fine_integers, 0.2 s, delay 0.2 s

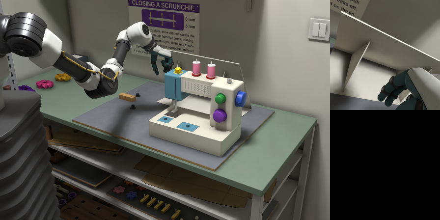R 568 -509 1024, 6 0 -100, 56 -83 4, 26, tips 15 26 124, 23 67 126, 6 67 125, -10 40 66, -21 39 60. Base. Camera -1001 -657 1570, 90 8 -42, 8 -100 -2
56769,-50944,102438,29818,9141,853,2601,1534,2614,12445,2344,6704,12557,643,6726,12541,-975,4007,6631,-2130,3922,5979,0,0,0

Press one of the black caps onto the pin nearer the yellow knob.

58361,-43419,94951,29334,11772,350,2606,1547,2588,12448,2355,6670,12583,641,6761,12556,-984,4002,6560,-2138,3925,5905,-2,-10,0
